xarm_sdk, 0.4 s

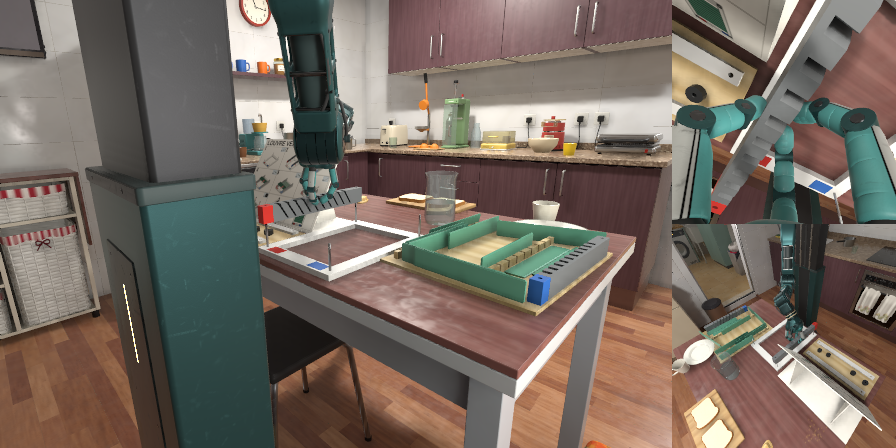R 385 357 114, 0 8 -100, 5 -100 -8, 21, tips 0 -26 152, 14 8 148, -13 7 149. Base. Camera -252 -448 322, 64 73 -26, 75 -66 -2
arm.set_servo_cartesian([384.9, 357.2, 114.2, -175.2, -0.4, 2.9])
arm.set_gripper_position(123)
arm.move_thumb(0.0, -26.4, 152.1)
arm.move_index(13.6, 7.9, 148.4)
arm.move_middle(-13.0, 7.5, 148.6)
base.move(0.0, 0.0, 0.0)

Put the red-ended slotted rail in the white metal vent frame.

arm.set_servo_cartesian([384.0, 356.2, 105.3, -175.5, -0.4, 2.9])
arm.set_gripper_position(35)
arm.move_thumb(0.0, 2.5, 136.3)
arm.move_index(9.3, -8.3, 142.6)
arm.move_middle(-8.8, -8.6, 143.5)
